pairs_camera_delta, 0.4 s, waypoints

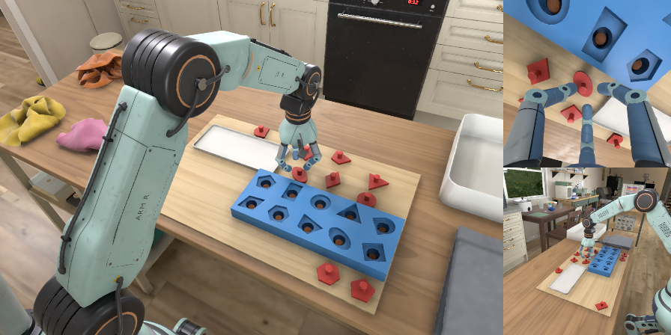R 120 -13 923, 8 70 71, -87 -29 39, 36, tips 0 -26 146, 23 13 146, -23 13 146. Base. Camera 1526, -8 -70 -71

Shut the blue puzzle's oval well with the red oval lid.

position x=+8 y=-2 z=+6 rotation rx=+0.3 ry=+0.3 rz=-0.2 grip=+1 thumb thumb_x=+0 thumb_y=+0 thumb_z=+0 index index_x=+0 index_y=+0 index_z=+0 middle middle_x=+0 middle_y=+0 middle_z=+0 | base forward=+0 left=+0 turn_left=+0.0
